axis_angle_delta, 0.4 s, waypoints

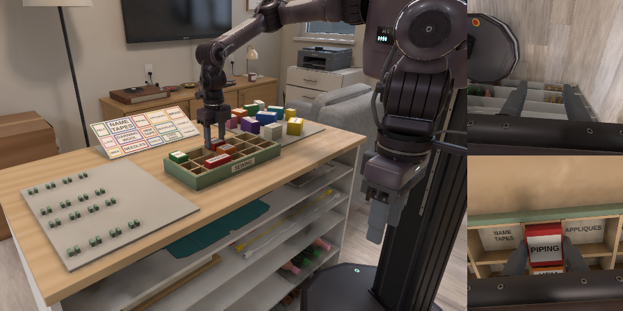R 469 -365 66, 0 0 -100, -91 -40 0, 48. L 389 298 167, 0 0 -100, 91 41 0, 51. Base. Camera 737 601 467, -30 -86 -41, -94 33 0

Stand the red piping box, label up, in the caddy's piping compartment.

right position: 0.0 0.0 -0.6; rotation: -0.39 -0.11 0.91 0.6; gripper: 4.6
left position: 0.0 0.0 0.0; rotation: -0.32 -0.60 0.73 0.6
base: 0.0 0.0 0.0
